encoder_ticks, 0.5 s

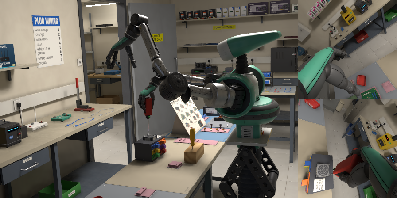R joints 82 42 -68 65 97 -70 -35, 613 -221 313, 1 -1 -100, 60 80 0, 35, tips 19 22 124, 20 72 125, 4 71 125, -12 62 121, -28 67 109. L joints 105 48 -45 78 68 -113 19, 483 331 624, 0 0 -100, -100 1 0, 96, tips 15 12 123, 21 -106 124, 4 -106 125, -13 -107 122, -28 -104 102. Torso joints 405. Base. Camera -283 1816 763, 39 -90 -18, -92 -39 -6
2982,2525,1275,2785,3149,1247,1651,35,19,22,124,20,72,125,4,71,125,-12,62,121,-28,67,109,3247,2591,1538,2932,2826,761,2268,96,15,12,123,21,-106,124,4,-106,125,-13,-107,122,-28,-104,102,405,0,0,2048

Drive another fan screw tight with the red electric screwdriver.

2981,2510,1274,2756,3154,1237,1642,20,21,76,95,20,36,109,5,50,116,-10,63,121,-28,67,109,3247,2592,1538,2932,2827,761,2268,96,15,12,123,21,-106,124,4,-106,125,-13,-107,122,-28,-104,102,405,0,0,2048
